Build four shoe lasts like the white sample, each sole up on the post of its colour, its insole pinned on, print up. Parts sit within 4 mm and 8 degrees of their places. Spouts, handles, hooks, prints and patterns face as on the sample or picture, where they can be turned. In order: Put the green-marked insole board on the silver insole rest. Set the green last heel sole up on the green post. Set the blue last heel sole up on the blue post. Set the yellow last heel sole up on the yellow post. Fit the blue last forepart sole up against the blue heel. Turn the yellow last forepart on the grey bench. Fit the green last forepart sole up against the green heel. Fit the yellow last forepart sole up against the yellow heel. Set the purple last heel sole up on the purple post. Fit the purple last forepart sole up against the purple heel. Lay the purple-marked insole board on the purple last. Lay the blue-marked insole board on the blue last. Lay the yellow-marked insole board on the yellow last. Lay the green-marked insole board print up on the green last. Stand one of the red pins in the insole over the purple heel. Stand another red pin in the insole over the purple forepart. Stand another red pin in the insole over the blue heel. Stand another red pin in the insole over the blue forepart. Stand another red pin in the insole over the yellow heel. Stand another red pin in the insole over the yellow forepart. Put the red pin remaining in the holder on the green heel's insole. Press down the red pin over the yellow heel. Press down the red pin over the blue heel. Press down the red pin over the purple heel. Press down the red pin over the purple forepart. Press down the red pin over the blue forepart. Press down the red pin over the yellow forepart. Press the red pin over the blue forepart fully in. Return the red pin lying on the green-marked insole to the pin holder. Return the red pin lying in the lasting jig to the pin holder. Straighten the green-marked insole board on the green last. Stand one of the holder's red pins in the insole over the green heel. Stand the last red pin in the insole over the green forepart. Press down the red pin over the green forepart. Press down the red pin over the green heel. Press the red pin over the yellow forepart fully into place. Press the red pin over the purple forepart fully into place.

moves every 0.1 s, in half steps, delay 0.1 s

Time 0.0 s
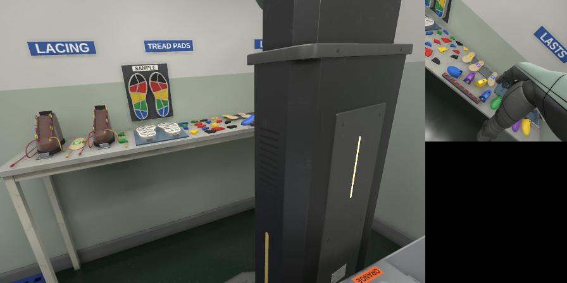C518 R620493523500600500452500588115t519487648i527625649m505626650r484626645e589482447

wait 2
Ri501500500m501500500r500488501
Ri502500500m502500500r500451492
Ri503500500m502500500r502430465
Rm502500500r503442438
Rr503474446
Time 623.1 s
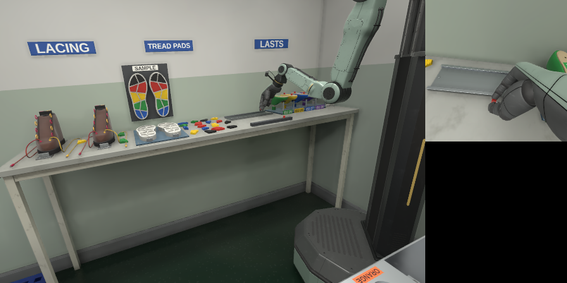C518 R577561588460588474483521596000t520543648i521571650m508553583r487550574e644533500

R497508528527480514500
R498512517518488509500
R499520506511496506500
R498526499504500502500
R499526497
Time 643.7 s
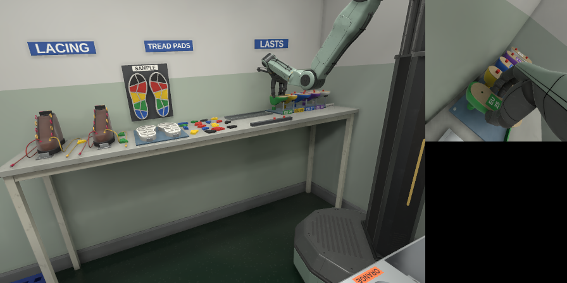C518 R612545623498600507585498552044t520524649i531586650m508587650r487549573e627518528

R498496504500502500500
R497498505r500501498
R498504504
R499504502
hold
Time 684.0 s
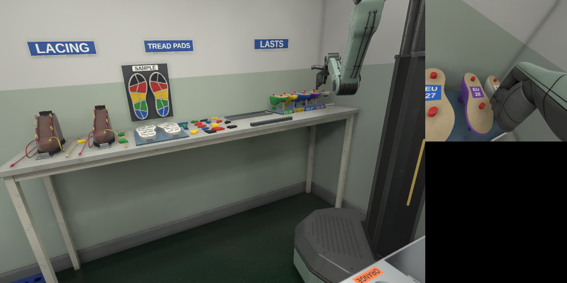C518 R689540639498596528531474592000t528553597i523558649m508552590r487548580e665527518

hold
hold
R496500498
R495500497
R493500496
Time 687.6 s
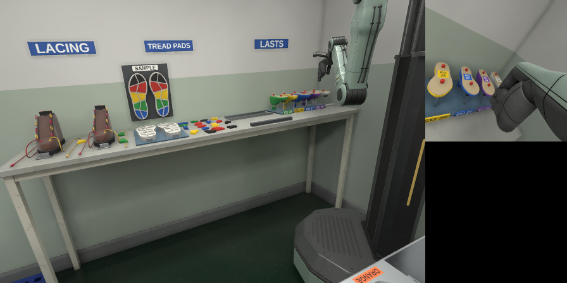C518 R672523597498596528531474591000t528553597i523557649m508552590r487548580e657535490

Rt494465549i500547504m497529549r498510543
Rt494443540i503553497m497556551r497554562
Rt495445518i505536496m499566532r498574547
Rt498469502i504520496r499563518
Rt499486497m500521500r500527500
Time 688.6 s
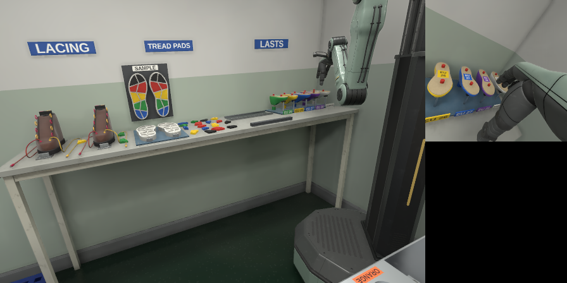C518 R672523597498596528531474592115t519487647i527625649m505626650r484626646e657535490

hold
hold
hold
hold
hold
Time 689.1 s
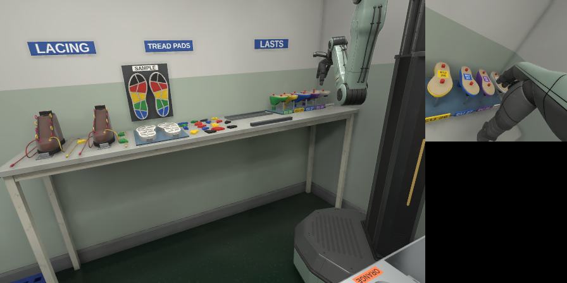C518 R672523597498596528531474592115t519487647i527625649m505626650r484626646e657535490

done
